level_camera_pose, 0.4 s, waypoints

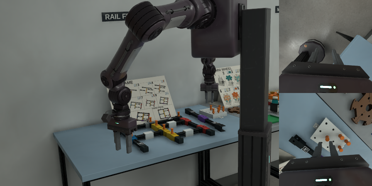R 432 512 1993, 0 100 0, 94 0 -33, 25. L -86 450 1111, 0 100 0, -78 0 63, 44. Base. Camera 602, -1 21 98, 100 6 0
R608628748500600500594500467025 L478613528500600500422500563044 B500500500

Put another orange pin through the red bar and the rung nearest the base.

R611638750500600500594500467025
